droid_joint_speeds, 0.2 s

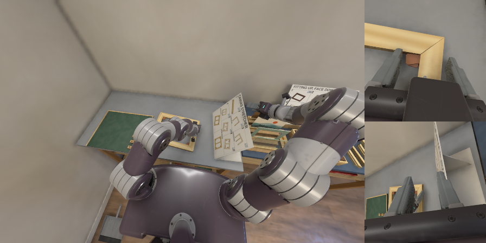R joints 34 17 27 98 -98 -46 -90, 525 -317 347, 69 39 -62, 4 -87 -50, 40. L joints -28 53 68 34 40 -23 -23, 561 -14 28, 70 -8 -71, -13 -99 -1, 77. Torso joints 874. Base. Camera 13 9 878, 55 9 -83, 15 -99 0

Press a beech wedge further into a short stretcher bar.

[0.00, 0.00, 0.00, 0.00, 0.00, 0.00, 0.00, 0.58, 0.02, 0.15, -0.08, -0.08, -0.02, 0.01, 0.01, 0.18, 0.000, 0.000, 0.000, 0.00]
